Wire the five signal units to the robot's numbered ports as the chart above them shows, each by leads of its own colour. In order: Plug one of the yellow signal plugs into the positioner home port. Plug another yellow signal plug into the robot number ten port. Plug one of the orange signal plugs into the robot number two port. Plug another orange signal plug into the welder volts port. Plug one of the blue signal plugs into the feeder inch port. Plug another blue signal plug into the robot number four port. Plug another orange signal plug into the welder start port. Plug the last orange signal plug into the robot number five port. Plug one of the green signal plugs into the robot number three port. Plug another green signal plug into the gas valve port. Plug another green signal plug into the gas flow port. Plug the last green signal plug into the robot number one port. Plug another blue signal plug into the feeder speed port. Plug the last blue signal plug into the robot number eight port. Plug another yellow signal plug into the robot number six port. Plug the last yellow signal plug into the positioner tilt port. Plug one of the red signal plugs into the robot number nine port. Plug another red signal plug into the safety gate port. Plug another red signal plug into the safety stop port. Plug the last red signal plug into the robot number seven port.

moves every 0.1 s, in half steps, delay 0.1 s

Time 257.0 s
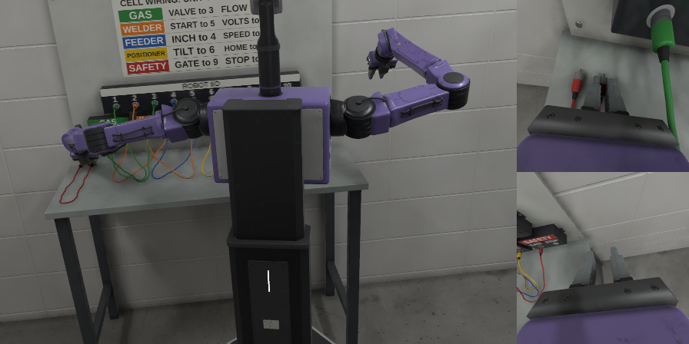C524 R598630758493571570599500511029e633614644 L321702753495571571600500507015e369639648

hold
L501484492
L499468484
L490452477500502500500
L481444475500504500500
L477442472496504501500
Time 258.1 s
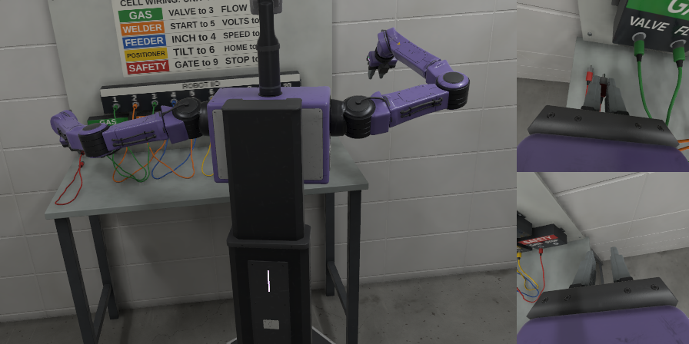C524 R598630758493571570599500511029e633614644 L319682740496577564600500506015e369637636

L527394412473494499500
L530402419475494498500e507460448
L536414428477496498500e505462460
L541420436477496498500
L552424440475498496500
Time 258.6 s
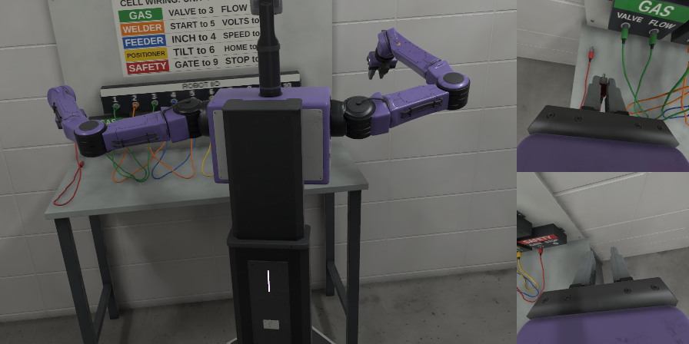C524 R598630758493571570599500511029e633614644 L325662724495586551600500509015e371630625

L561428442475498496500
L571432446475498496500
L580434451475498496500
L595434452471500497500
L607434452469500496500
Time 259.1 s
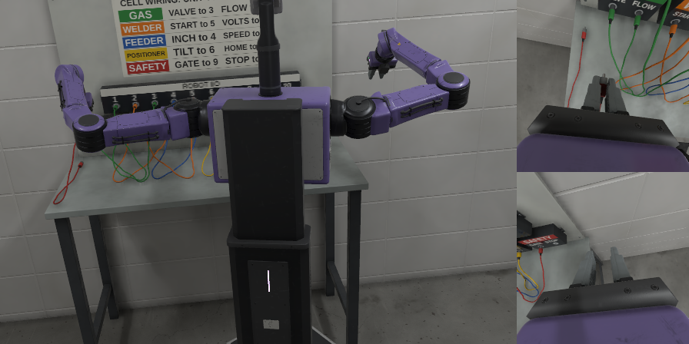C524 R598630758493571570599500511029e633614644 L338649713495593536599501511015e372624620

L614438455469500496500
L612444459473500495500e508454490
L612450467475500496500e507456495
L613456473479500496500e506462499
L614464479481500495500
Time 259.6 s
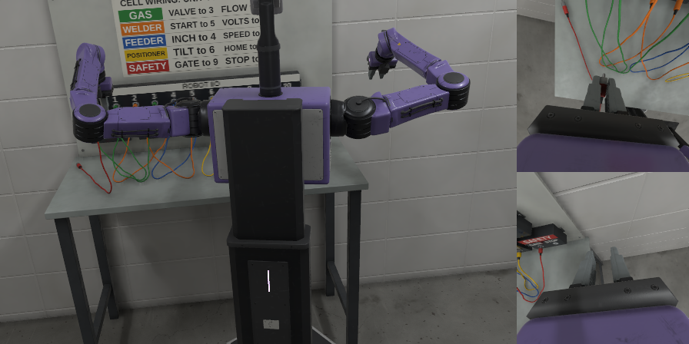C524 R598630758493571570599500510029e633614644 L358638706497598520599501511015e374617618

L615472483485500497500
L618478491487502496500
L623484496
L633490504493502497500
L640494509
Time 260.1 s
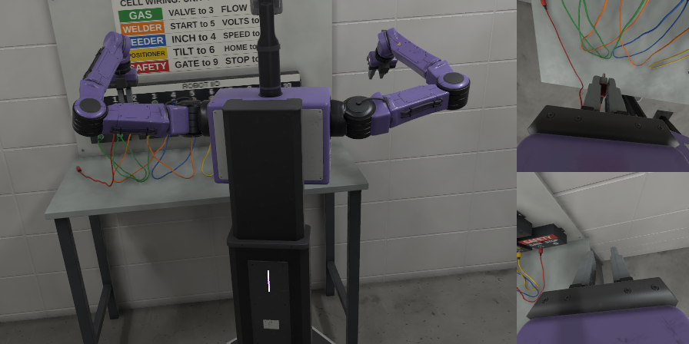C524 R598630758493571570599500510029e633614644 L380633704498599512599501511015e373613621

L647498514498500498500e477514571
L651500515e477516594
L653502515e479522620
L653502515e485534649
L651502515e497542673
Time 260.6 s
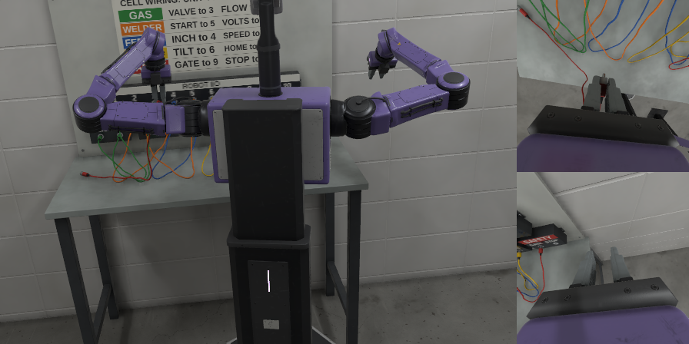C524 R598630758493571570599500510029e633614644 L412632707498599510599501511015e369616641

L654500517e518538686
L654500517e538520686
L654498517e557496677
L653498515e570478660
L653498515e582466646
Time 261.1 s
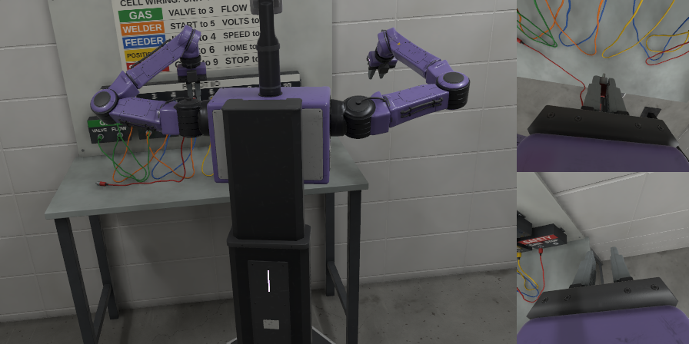C524 R598630758493571570599500510029e633614644 L439632710498599510599500511015e372621670

L653498515e593458631
L651498515e601452616
L651500515e610448602
L651500515e616452591
L649502515e623462581
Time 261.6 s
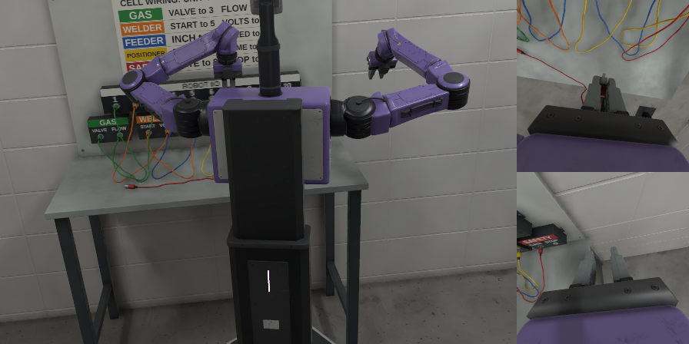C524 R598630758493571570599500510029e633614644 L468632713498599510599501511015e391612696

L648502518502500498500
L636506520504500497500
L626510522506500497500
L617516527510500498500
L614520532512500500500
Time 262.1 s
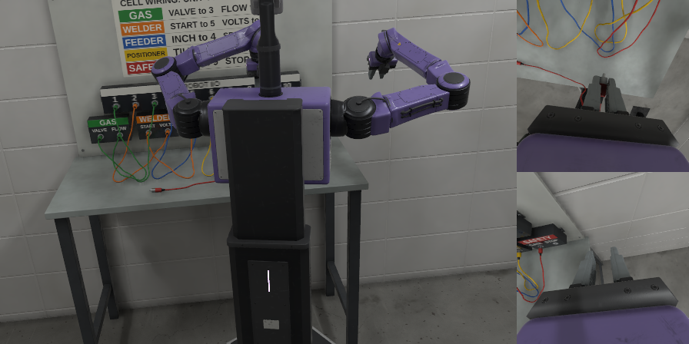C524 R598630758493571570599500510029e633614644 L495633716498599512599501511015e415606710

L611526539516500501500
L608532543518502501500
L603538550522502500500
L598544555527502501500
L597552565533500500500
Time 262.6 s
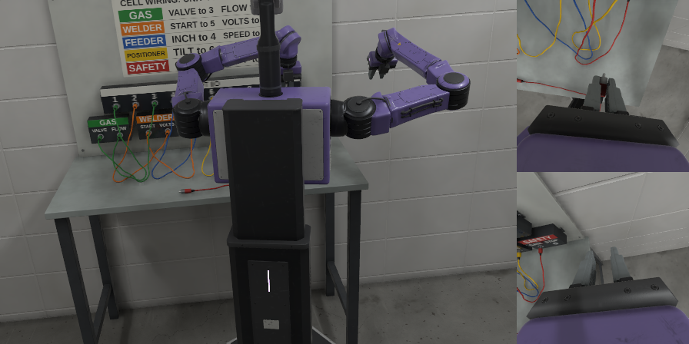C524 R598630758493571570599500510029e633614644 L518639725496597524599501511015e438605715

L597558572535500502500
L588558571535500502500
L576554569533500502500
L561552566529502501500
L547550569527502501500
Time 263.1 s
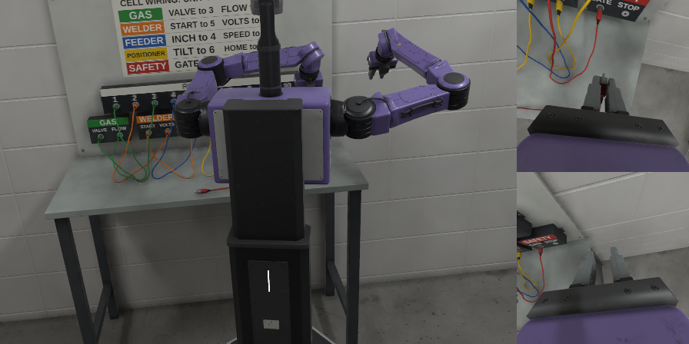C524 R598630758493571570599500510029e633614644 L535650739494589545599501511015e454609715

L536552573525502502500
L528554576525500502500
L519556582523500502500
L508558588523500502500
L498566600523502502500
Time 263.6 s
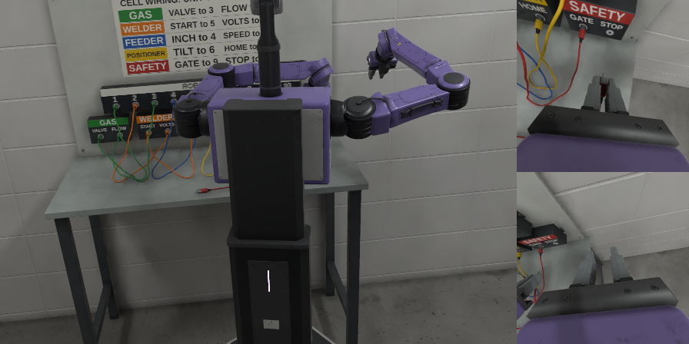C524 R598630758493571570599500510029e633614644 L540659752493582557599500511015e460614714

L490574614523502502500
L486580621523502502500
Re500498500 L486580621521500502500e510570498
L486570600516500501500
L489554575
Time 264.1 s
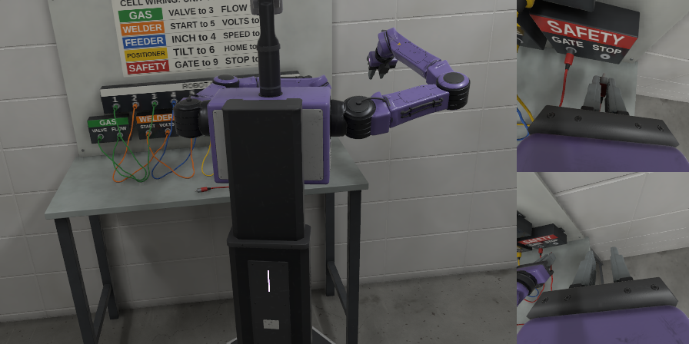C524 R598630758493571570599500511029e633614644 L539675775492572568599501511015e463627714

L492534546
hold
hold
hold
hold
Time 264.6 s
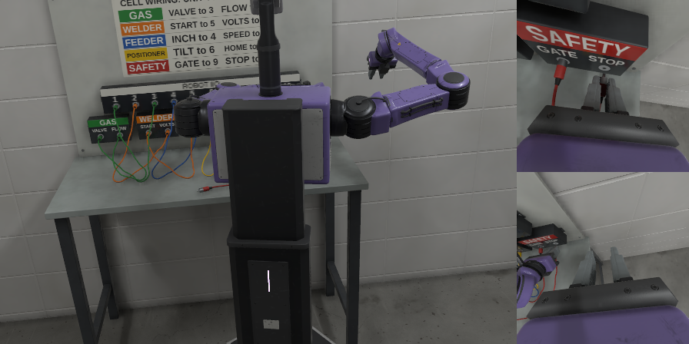C524 R598630758493571570599500511029e633614644 L538679781492571570599500511015e464630714

hold
L498500500
hold
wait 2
L499500506496502499500
L496500513494504499500
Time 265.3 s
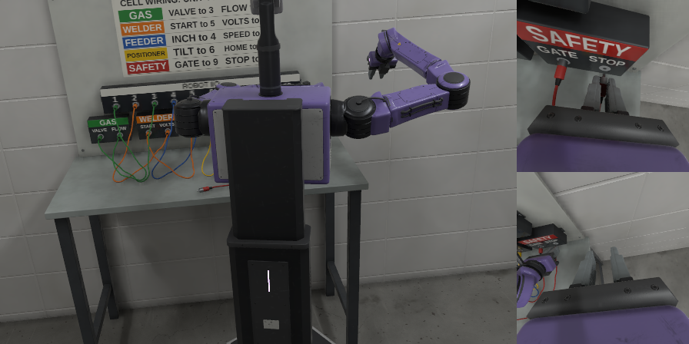C524 R598630758493571570599500511029e633614644 L538679781492571570599500511015e464631714

L495500519494502499500
L497500519496502499500
L498500521
L498498521
L496500525
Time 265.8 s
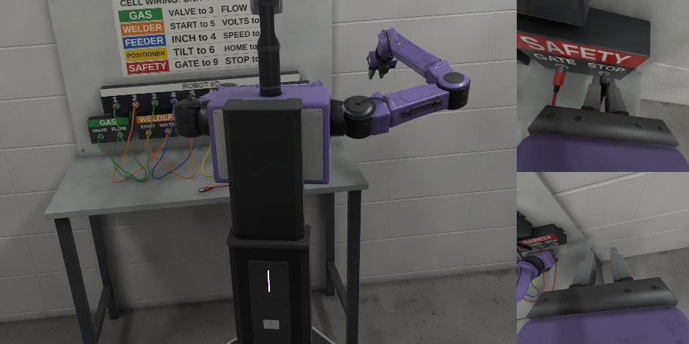C524 R598630758493571570599500511029e633614644 L538679784494573568600500510015e464631714

L497500527
L496500525
hold
L498502509
L499500496
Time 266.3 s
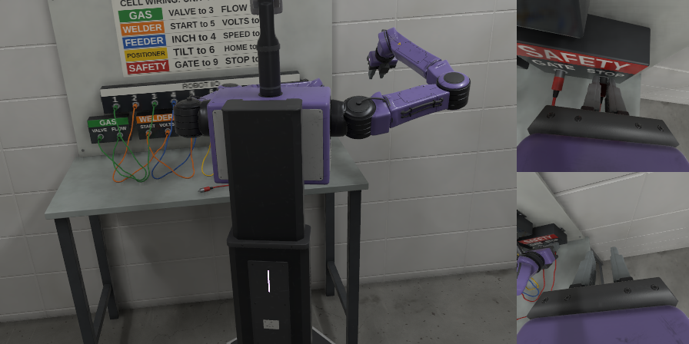C524 R598630757493571570599500511029e633614644 L537679786494574567600500510015e466631713

hold
hold
L499500496
hold
hold
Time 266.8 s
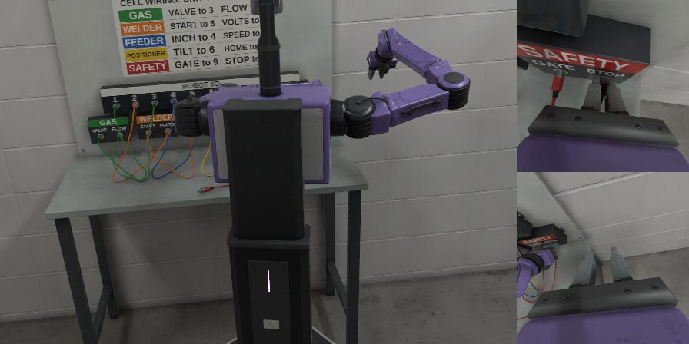C524 R598630758492571570599500511029e633614644 L537679786494573568600500509015e464631714

hold
L499500496498500500516
hold
hold
hold
L501492494
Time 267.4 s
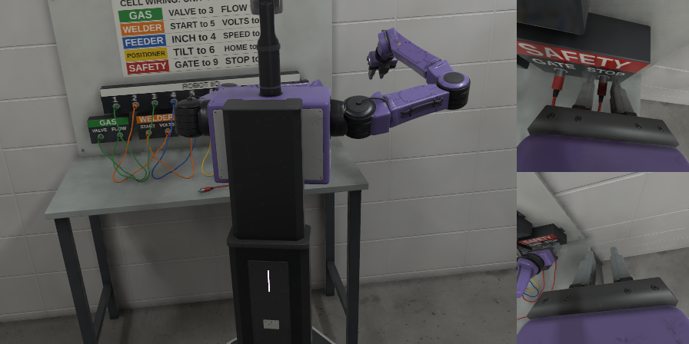C524 R598630758493571570599500511029e633614644 L537679785494573568600500509031e464631714

L501478486
L501454473
L504426465
L503400463
L502378469
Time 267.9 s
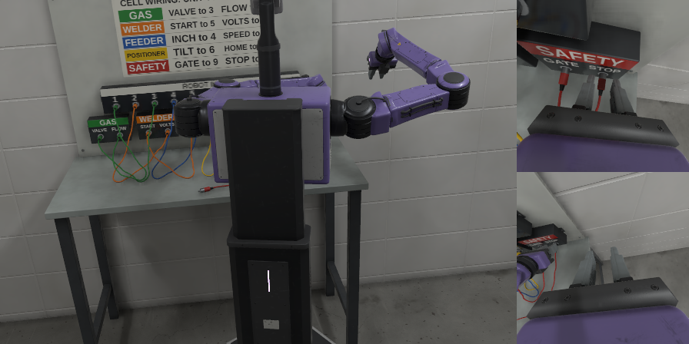C524 R598630758492571570599500511029e633614644 L538670781494573568600500509031e462625715

L501372473
L498378478
R491500496500498500500 L494392479
R475500488500492500500 L484406481
R447502477500484500500 L476418480
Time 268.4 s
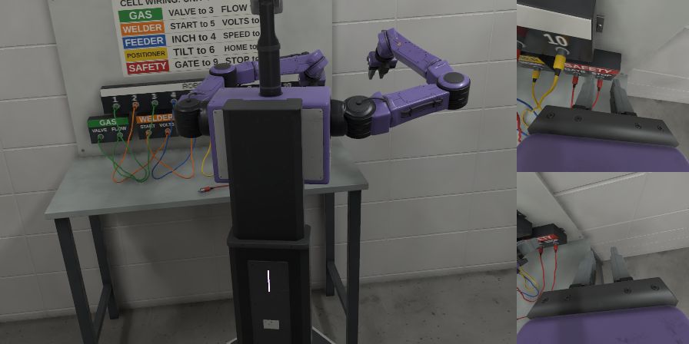C524 R597630757492571570599500512029e633614644 L537647776494573568600500509031e461612714

R416506465500476500500 L464430480
R394512452500468500500 L454440480
R380518447500464500500 L441452478
R378526443500462500500 L433462478
R373536442500462500500 L425472477
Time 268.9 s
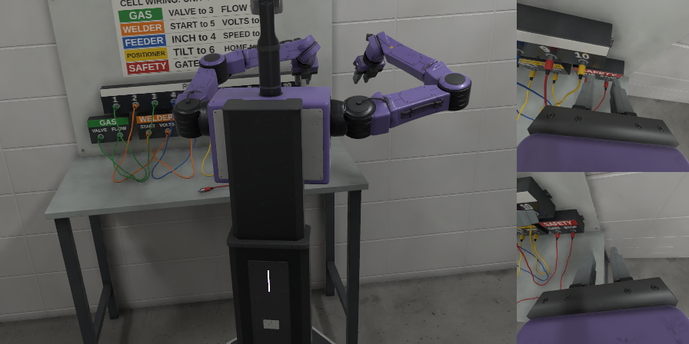C524 R578633749478571567595500531029e633615643 L528635772494573568600500509031e451605714

R373544440500462500500 L412480475500498500500e409490502
R373550440500462500500e499512514 L395488472
R373554440500462500500 L378492469
R371556440498460500500 L366496466502500502500
R371558438498460500500 L357498465
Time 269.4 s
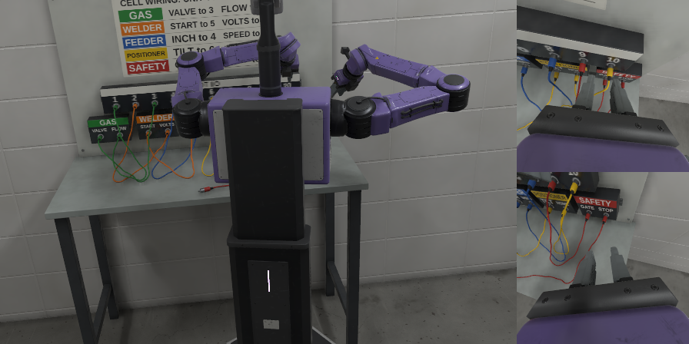C524 R556641738464571561586499552029e633616645 L511632767494573568600499510031e435603714

R371558438498460502500 L355500464
R372558436500460502500 L355500464
R372560436500462502500 L355498464
R374558436500462500500 L355498462
R374560436500462500500 L355498462500498500500
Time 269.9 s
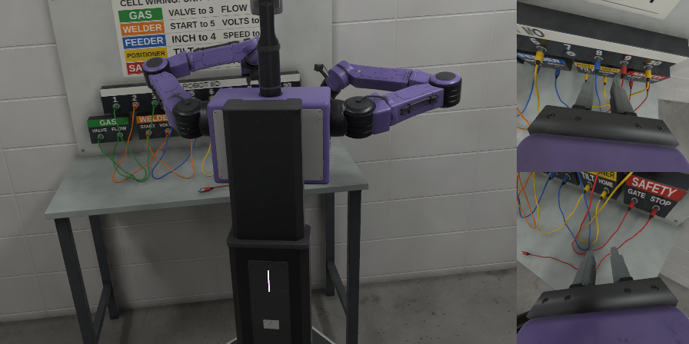C524 R528654725448571547567500574029e629616657 L480632759494572569600500509031e402606703

R374558436500460500500 L355500462
R375558438500460500500 L355500464
R375558438498460500500e440516594 L355500464
R375558438498462502500e426526597 L355500464500498502500
R374558436500462502500 L355498464
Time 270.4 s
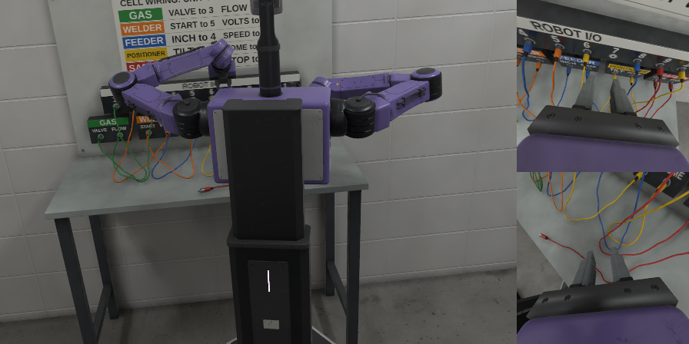C524 R506665714438571533547500588029e621616671 L454631753494572569600499509031e383611688

R374558436500462502500 L355498464
R376558435500462502500 L355498464
R377558437500462500500 L355498464
R377560437500462500500 L355498464
R379560437500462500500 L357498463
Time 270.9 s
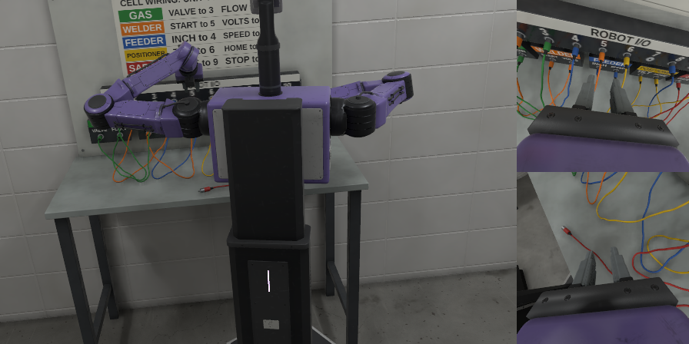C524 R478677700431571514520500598029e599623692 L423631745493571570600500510031e369624655

R379558437500460502500 L357498461e498552376
R379558437500460502500 L357498461502498500500e507548385
R379558437500462502500 L357498463e513540396
R381558438502464500500 L359498463
R395550446502468500500 L374498468
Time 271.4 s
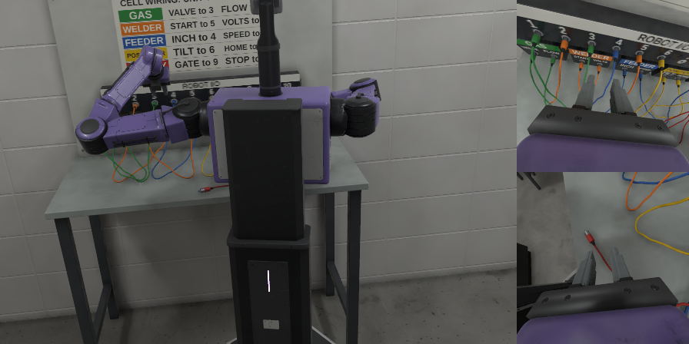C524 R457688689429571497496501600029e579629699 L397630738493571570599499510031e369632636

R417540458502474500500 L400500474
R444526472500482502500 L434498482
R471514487 L466498490500500502500
L487498496
hold
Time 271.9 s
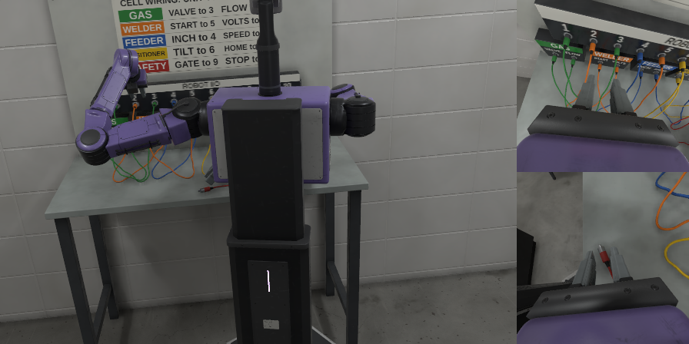C524 R443695681430571487481500598029e561634701 L381630734493571570599500510031e371637626

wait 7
L502500500
hold
hold
R498506498500496498500
R495512497500494498500
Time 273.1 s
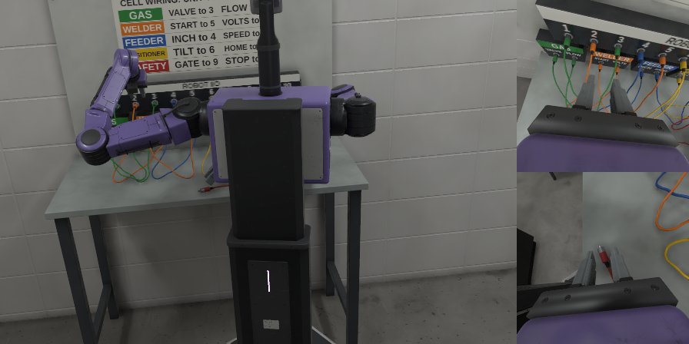C524 R443695681430570487481500598029e561634701 L381630734493571570599500510031e371637626

R487526496500492498500
R483536495500494500500
R481538495
R485532497
R489520498
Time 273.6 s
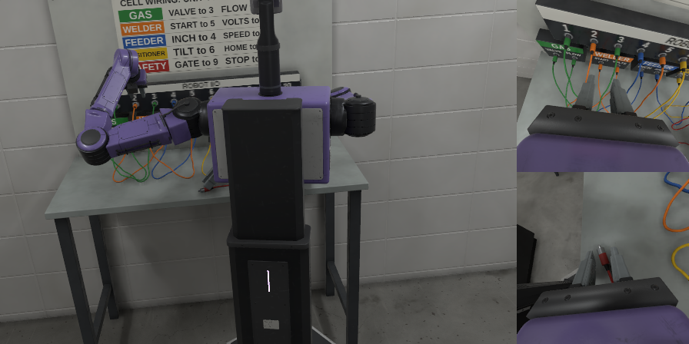C524 R440700681432571484477500597029e558637700 L381630734493571570599500510031e371637626

R496510499
hold
R500502500500500500470
R500500500
hold
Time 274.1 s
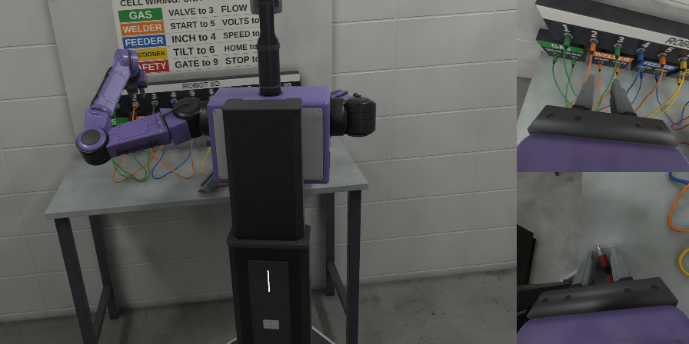C524 R439702680431571484477500597029e557638700 L381630734493571570599500510031e371637626

hold
hold
hold
R508484501
R517468505
R523452516500506500500
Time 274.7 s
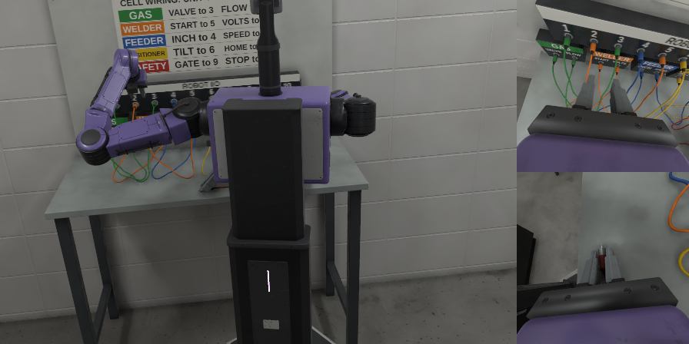C524 R439701681431571484477500597014e558637700 L381630734493571570599500510031e371637626

R525448528500512500500
R522452545500524500500
R518460564500534500500
R516466576500542500500
R514466585500546500500
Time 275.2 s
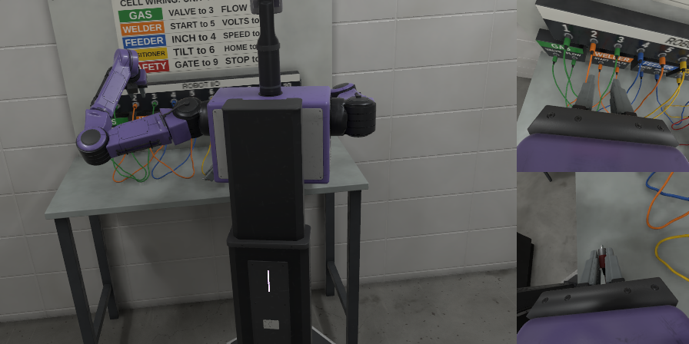C524 R444693687430571491487500599014e563633701 L381630734493571570599500510031e371637626

R516464587500548500500
R516460585500548500500
R515452583500546500500
R517446582502546500500
R517440580502544500500
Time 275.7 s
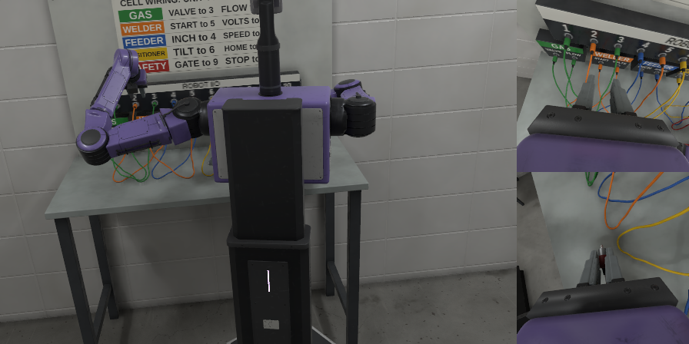C524 R447686703431571513519501598014e567630701 L381630734493571570599500510031e371637626

R516436578502544500500
R517424580500544500500
R517416582500546500500
R520406586500548500500
R520404586500548500500
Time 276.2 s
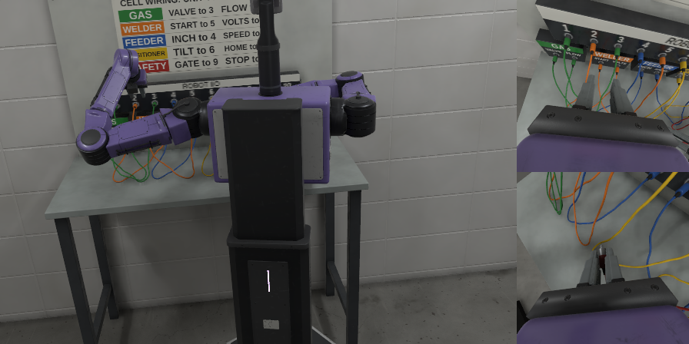C524 R450671721439571535550500587014e567620701 L381630734493571570599500510031e371637626

R519408582500546500500
R518418576500544500500
R519432570502540500500
R518442566502538500500
R518450566502538500500
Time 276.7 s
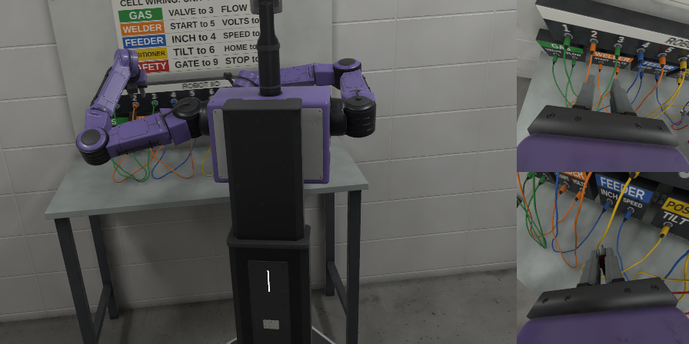C524 R454654737452571551574500568014e563610700 L381630734493571570599500510031e371637626

R518456566500538500500
R518466566500538500500
R518472566500538500500
R518482566502538500500
R521486567502540500500
